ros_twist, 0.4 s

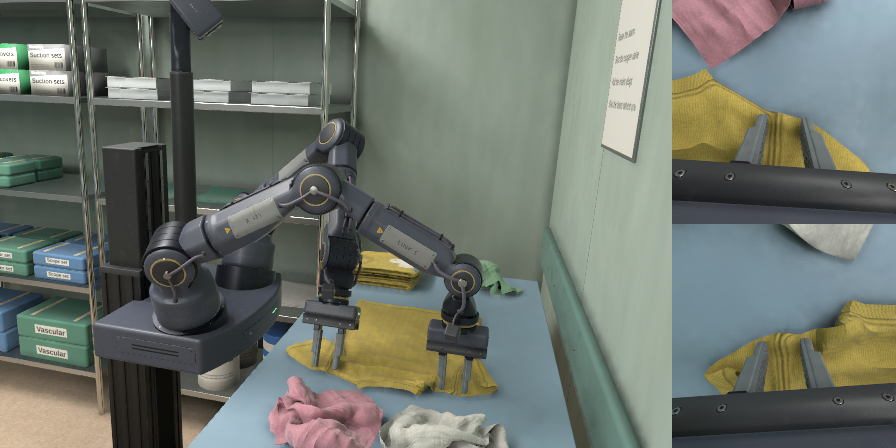R 638 -163 855, -1 0 -100, -100 0 1, 33. L 379 -161 857, 0 -38 -93, -100 0 0, 33. Base. Camera 664 -1173 1409, -25 94 -24, 96 27 3

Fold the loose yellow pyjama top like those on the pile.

right_twist: {linear: {x: 0.016, y: 0.000, z: -0.001}, angular: {x: 0.00, y: 0.00, z: 0.00}}
right_gripper: {position: 0.036}
left_twist: {linear: {x: -0.016, y: 0.000, z: 0.000}, angular: {x: 0.00, y: 0.00, z: 0.00}}
left_gripper: {position: 0.036}
cmd_vel: {linear: {x: 0.000, y: 0.000}, angular: {z: 0.000}}
